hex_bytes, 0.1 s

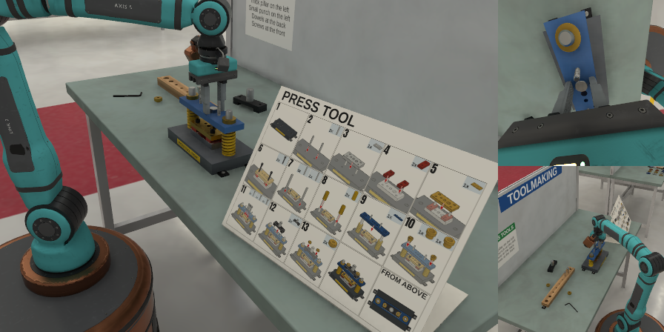R -77 420 1078, 1 100 0, -84 0 -55, 31. Base. Camera 1418, 1 48 88, 100 -3 0

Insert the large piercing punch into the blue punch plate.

8007FF7B3800800800B81800800800
